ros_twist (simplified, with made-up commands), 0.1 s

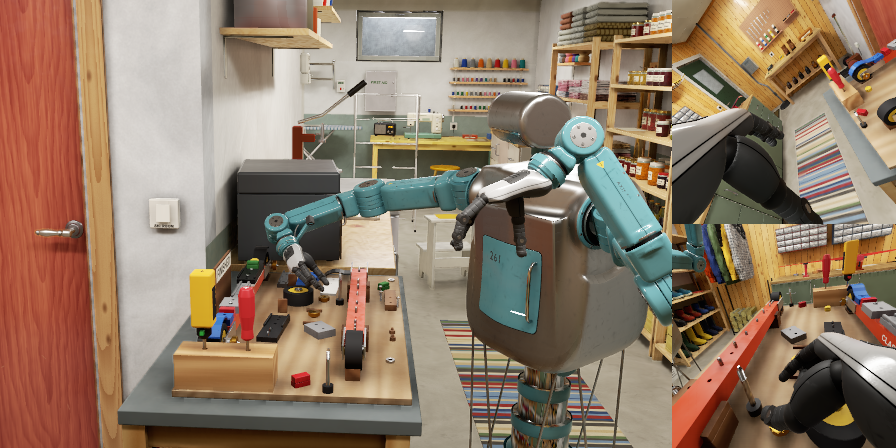R 413 -402 948, -57 49 -66, 65 76 0, 23, tips 15 20 124, 15 74 126, 6 43 74. L 458 312 1217, 17 -5 -98, -95 25 -17, 96, tips 15 12 123, 21 -106 124, 4 -106 125. Base. Camera 1207 1203 1495, -45 -87 -21, -89 46 1

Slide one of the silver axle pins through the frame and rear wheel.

right_twist: {linear: {x: -0.019, y: 0.008, z: -0.019}, angular: {x: 0.00, y: 0.00, z: 0.00}}
right_gripper: {position: 0.023}
right_thumb: {thumb_x: 0.000, thumb_y: 0.000, thumb_z: 0.000}
right_index: {index_x: 0.000, index_y: 0.000, index_z: 0.000}
right_middle: {middle_x: 0.000, middle_y: 0.000, middle_z: 0.000}
left_twist: {linear: {x: 0.000, y: 0.000, z: 0.000}, angular: {x: 0.00, y: 0.00, z: 0.00}}
left_gripper: {position: 0.096}
left_thumb: {thumb_x: 0.000, thumb_y: 0.000, thumb_z: 0.000}
left_index: {index_x: 0.000, index_y: 0.000, index_z: 0.000}
left_middle: {middle_x: 0.000, middle_y: 0.000, middle_z: 0.000}
cmd_vel: {linear: {x: 0.000, y: 0.000}, angular: {z: 0.00}}
